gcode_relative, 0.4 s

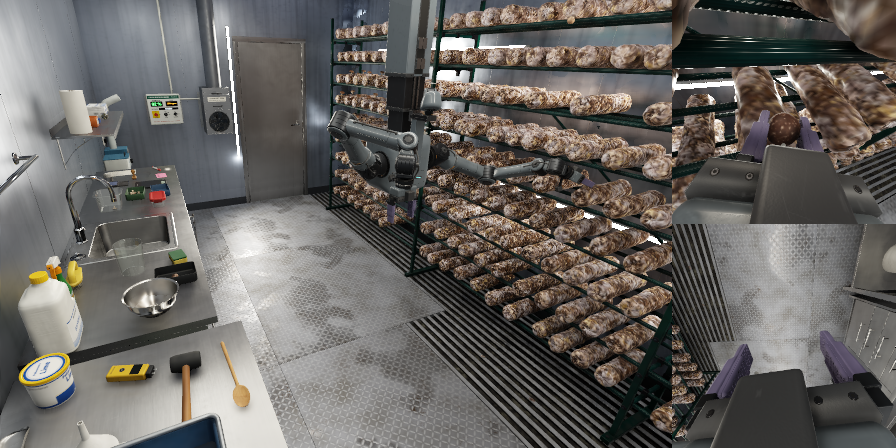R 435 -385 1269, 0 0 -100, 0 -100 0, 94. L 621 717 1275, 48 79 -39, 85 -52 -1, 39. Base. Camera 1382 -1334 1823, -75 51 -41, 56 83 2

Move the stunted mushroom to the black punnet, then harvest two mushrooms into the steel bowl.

T2 G91 G1 X0.2 Y0.0 Z1.7 A0.0 B0.0 C0.0 S37.1
